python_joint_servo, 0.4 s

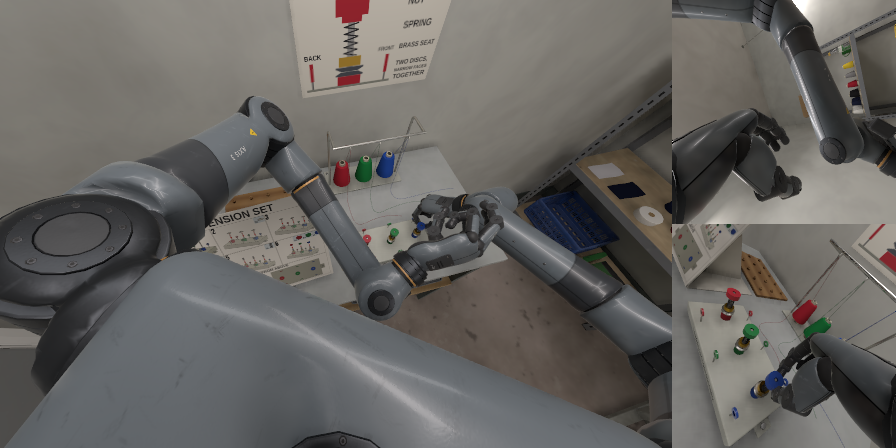R joints 35 51 -59 100 73 -44 -26, 534 -107 103, 0 -1 -100, 34 94 -1, 5, tips 19 32 123, 25 62 124, 6 45 64, -14 43 56. L joints 72 26 -114 117 -58 -96 59, 402 -116 377, 100 -4 -1, 3 81 -58, 50, tips 17 -13 123, 27 -80 124, 6 -80 125, -13 -40 66. Torso joints 855. Base. Head 22 62. Camera 115 23 740, 43 17 -88, 37 -93 0
right.servo_j([0.618, 0.884, -1.026, 1.737, 1.268, -0.767, -0.454])
right.gripper.move(0.005)
right.move_thumb(0.019, 0.032, 0.123)
right.move_index(0.025, 0.062, 0.124)
right.move_middle(0.006, 0.045, 0.064)
right.move_ring(-0.014, 0.043, 0.056)
left.servo_j([1.250, 0.446, -1.995, 2.036, -1.005, -1.675, 1.035])
left.gripper.move(0.050)
left.move_thumb(0.017, -0.013, 0.123)
left.move_index(0.027, -0.080, 0.124)
left.move_middle(0.006, -0.080, 0.125)
left.move_ring(-0.013, -0.040, 0.066)
torso.move(0.855)
base.move(0.000, 0.000, 0.000)
head.move(0.380, 1.083)

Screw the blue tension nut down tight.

right.servo_j([0.493, 0.883, -0.995, 1.837, 0.877, -0.739, 0.033])
right.gripper.move(0.000)
right.move_thumb(0.021, 0.060, 0.111)
right.move_index(0.023, 0.033, 0.110)
right.move_ring(-0.013, 0.043, 0.056)
left.move_thumb(0.017, -0.014, 0.123)
left.move_index(0.027, -0.079, 0.124)
left.move_ring(-0.013, -0.041, 0.066)
